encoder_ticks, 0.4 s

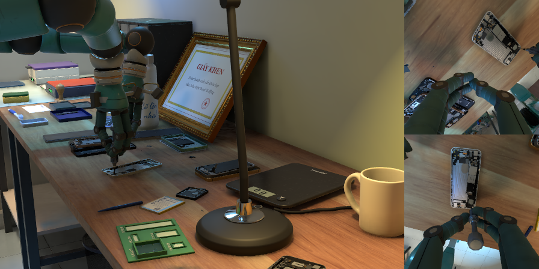R joints 118 56 -94 100 97 -73 137, 513 -116 65, 0 0 -100, 36 -93 0, 4, tips 0 -11 145, 12 10 146, -12 11 145. L joints 108 27 -70 47 -81 95 -95, 581 20 57, -28 -12 -95, -70 -65 29, 0, tips 0 4 144, 12 -4 146, -12 -5 146. Torso joints 382. Base. Camera 172 -1256 391, 43 87 -25, 90 -45 -2
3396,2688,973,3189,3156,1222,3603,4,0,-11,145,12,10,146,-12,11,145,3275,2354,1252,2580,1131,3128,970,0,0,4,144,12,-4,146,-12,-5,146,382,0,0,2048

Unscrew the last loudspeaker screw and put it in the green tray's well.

3378,2689,987,3196,3143,1216,3079,0,0,9,135,12,-6,139,-12,-6,137,3273,2351,1251,2575,1130,3127,967,0,0,3,144,12,-2,146,-12,-4,145,383,0,0,2048
